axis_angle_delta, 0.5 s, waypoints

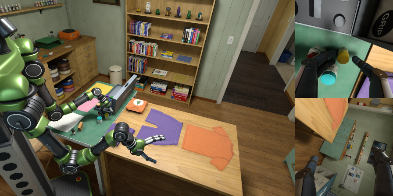R 624 -416 1120, 91 -27 -31, 38 26 89, 126, tips 0 -75 146, 12 74 147, -12 74 147. L 504 275 850, 0 0 -100, 79 -61 0, 39, tips 0 29 146, 12 -28 147, -12 -28 146. Base. Camera 274 -916 1895, 38 72 -58, 90 -43 6

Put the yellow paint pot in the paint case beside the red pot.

right position: 0.0 0.0 0.0
left position: 0.0 0.0 -0.1; gripper: 2.4; thumb: 0.0 -0.8 0.0; index: 0.0 0.9 -0.1; middle: 0.0 0.8 0.0
base: 0.0 0.0 0.0
